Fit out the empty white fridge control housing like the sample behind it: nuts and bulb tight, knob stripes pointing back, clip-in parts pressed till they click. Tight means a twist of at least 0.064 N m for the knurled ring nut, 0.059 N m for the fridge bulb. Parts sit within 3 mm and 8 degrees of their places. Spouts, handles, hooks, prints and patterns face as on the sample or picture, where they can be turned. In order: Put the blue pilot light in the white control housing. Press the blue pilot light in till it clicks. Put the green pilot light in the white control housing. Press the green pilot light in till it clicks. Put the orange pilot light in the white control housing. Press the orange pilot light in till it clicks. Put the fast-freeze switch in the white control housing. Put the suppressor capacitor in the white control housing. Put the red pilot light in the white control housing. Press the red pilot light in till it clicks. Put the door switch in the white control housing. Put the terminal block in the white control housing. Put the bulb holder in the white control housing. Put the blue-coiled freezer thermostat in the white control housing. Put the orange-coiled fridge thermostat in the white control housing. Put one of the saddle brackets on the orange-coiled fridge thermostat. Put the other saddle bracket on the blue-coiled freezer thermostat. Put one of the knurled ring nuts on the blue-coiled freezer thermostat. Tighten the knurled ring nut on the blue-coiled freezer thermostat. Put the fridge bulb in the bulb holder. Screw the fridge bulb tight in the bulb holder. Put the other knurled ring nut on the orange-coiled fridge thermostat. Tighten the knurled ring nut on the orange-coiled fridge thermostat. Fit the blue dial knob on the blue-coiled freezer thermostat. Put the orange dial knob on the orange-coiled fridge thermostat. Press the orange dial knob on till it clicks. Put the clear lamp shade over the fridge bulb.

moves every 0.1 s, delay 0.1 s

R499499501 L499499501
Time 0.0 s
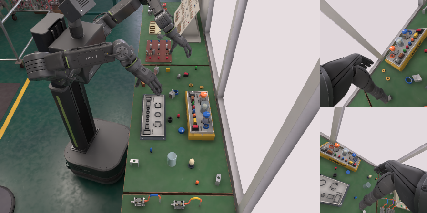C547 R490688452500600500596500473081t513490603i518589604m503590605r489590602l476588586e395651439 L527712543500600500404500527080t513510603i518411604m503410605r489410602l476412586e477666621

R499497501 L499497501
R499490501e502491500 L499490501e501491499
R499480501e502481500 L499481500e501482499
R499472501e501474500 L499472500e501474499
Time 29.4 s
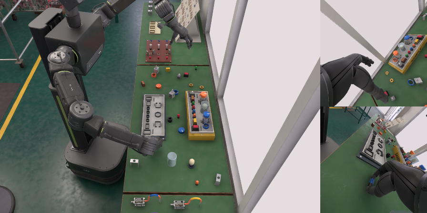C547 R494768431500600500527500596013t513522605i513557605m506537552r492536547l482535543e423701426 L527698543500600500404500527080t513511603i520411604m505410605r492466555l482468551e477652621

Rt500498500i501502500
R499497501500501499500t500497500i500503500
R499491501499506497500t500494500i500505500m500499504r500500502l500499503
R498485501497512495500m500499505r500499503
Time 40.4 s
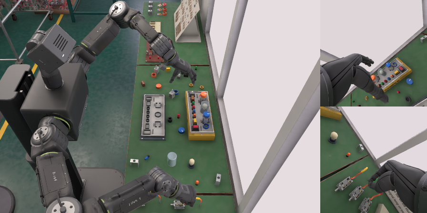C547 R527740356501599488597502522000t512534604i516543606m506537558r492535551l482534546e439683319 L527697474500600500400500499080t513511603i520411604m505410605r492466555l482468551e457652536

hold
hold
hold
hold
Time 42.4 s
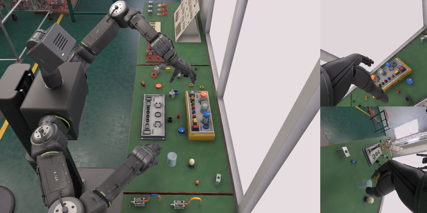C547 R498740402544590509478501598015t512520604i513559606m506537562r492534555l482533549e440685319 L527698475500600500400500499080t513511603i520411604m505410605r492466555l482468551e457652536

R475528538505456492500e529519515
R478536533506458493500e530526519
R482542527506462495500e529528520
R488540517505470496500
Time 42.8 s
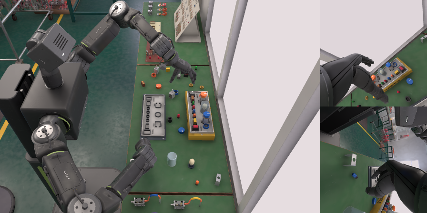C547 R489750416540584537432500573015t512520604i513559606m506537562r492534555l482533550e449691324 L527697475500600500400500499080t513511603i520411604m505410605r492466555l482468551e457652536

R493533509504478497500
R497520503503488498500
R498509501
hold
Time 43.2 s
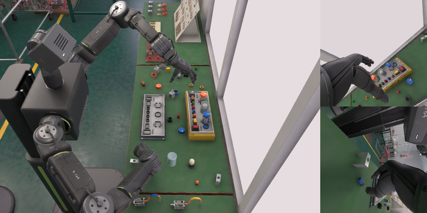C547 R487761419531581550416499554015t512520604i513559606m506537562r492534555l482533550e455699329 L527698475500600500400500499080t513511603i520411604m505410605r492466555l482468551e457652536

hold
hold
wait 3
R500500499
hold
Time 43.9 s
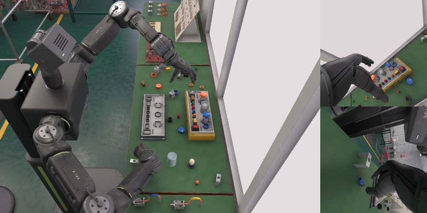C547 R487761419532581550416499554015t512520604i513559606m506537562r492534555l482533550e455700329 L527698475500600500400500499080t513511603i520411604m505410605r492466555l482468551e457652536

hold
hold
R498500501499503500500
R498500501499506500500
R498504501
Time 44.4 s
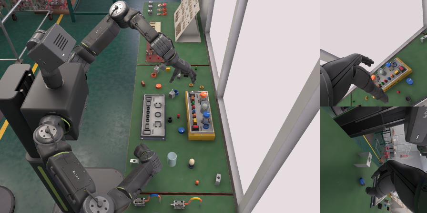C547 R487761419532581550416499555015t512520604i513559606m506537562r492534555l482533550e455700329 L527698475500600500400500499080t513511603i520411604m505410605r492466555l482468551e457652536

R498507500
R498510500
R499511500
R499511501
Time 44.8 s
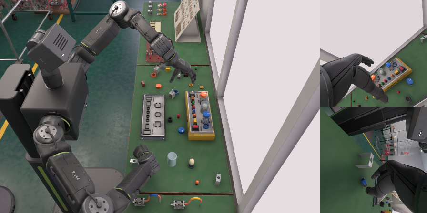C547 R487764419534581548419500558015t512520604i513559606m506537562r492534555l482533550e455701329 L527698475500600500400500499080t513511603i520411604m505410605r492466555l482468551e457652536

R499510501
R499508500
R499505500
R499503500
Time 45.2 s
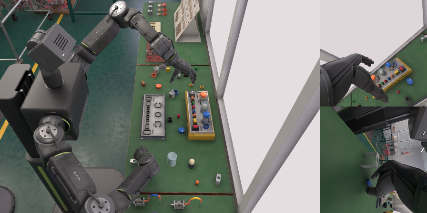C547 R487767419534581548419500558015t512520604i513559606m506537562r492534555l482533550e455703329 L527698475500600500400500499080t513511603i520411604m505410605r492466555l482468551e457652536

R499502500
hold
hold
hold
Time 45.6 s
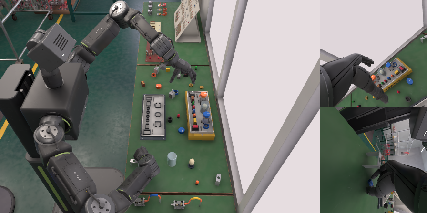C547 R487769419534581548419500558015t512520604i513559606m506537562r492534555l482533550e455703330 L527698475500600500400500499080t513511603i520411604m505410605r492466555l482468551e457652536

Rt500505500i500494500
hold
Ri500493500
Rt500504500i501492499
Rt500504500i501492499m499500501
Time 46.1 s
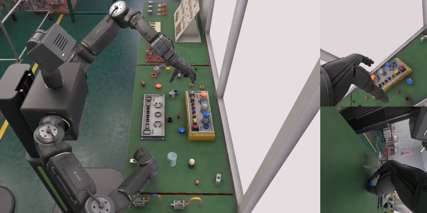C547 R487768419534581548419500558008t513525604i512555606m506537562r492534555l482533550e455703329 L527698475500600500400500499080t513511603i520411604m505410605r492466555l482468551e457652536

Rt500504500i501491499
Rt500504500
Rt500501500i501496499
Rt501506498i502492497m500500499r500500499
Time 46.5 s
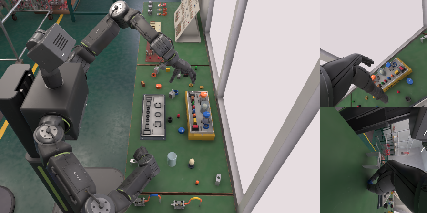C547 R487768419534581548419500558003t512528605i513550607m505537563r492534555l482533550e455703329 L527698475500600500400500499080t513511603i520411604m505410605r492466555l482468551e457652536

Rt501510496i502488495m501500497r500500497l501500498
Rt501512496i502487495
Rt501512496i502487495m500500497
Rt501511497i502488496m500500497r500500498l501500498
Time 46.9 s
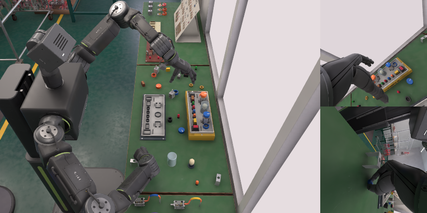C547 R487768419534581548419500558001t513528604i513548605m506537560r492534553l482533548e455703329 L527698475500600500400500499080t513511603i520411604m505410605r492466555l482468551e457652536

Rt501512496i502487495r500500498
Rm500500497r500500498l500500498
Rr500500498l500500498
R500494500m500500498r500500498
R500484500499501500500m500500498r500500498l500501498e502489500
R500477502496506502500t502510497i502489496m500500498r500501498
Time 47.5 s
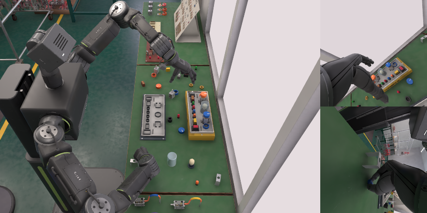C547 R487768419534581548419500558001t512529604i513548605m505537556r492533550l482533545e455703329 L527698475500600500400500499080t513511603i520411604m505410605r492466555l482468551e457652536

R499477505491514507500t501506498i501493498m500500498
R499483507486522513500t501505499i501494499m500500499l500501500
R500490509483528519500i501494498m500500501r499501500
R501495510483531523500t501507498i501493497e524471523 Le501500499
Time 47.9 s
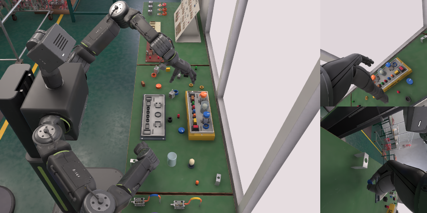C547 R487761420534588535428500569002t513528604i513548606m505537554r492534548l482534544e457696330 L527697475500600500400500499080t513511603i520411604m505410605r492466555l482468551e457652536

R502498509484532525500t501509498i501492497m500500501
R502498508486532527500t501510497i502491497m500500499r500501500
R502499507489533528500t501511497i502490497r500501499l500500499
R502499506492533529500t501509497i502490497m500500498
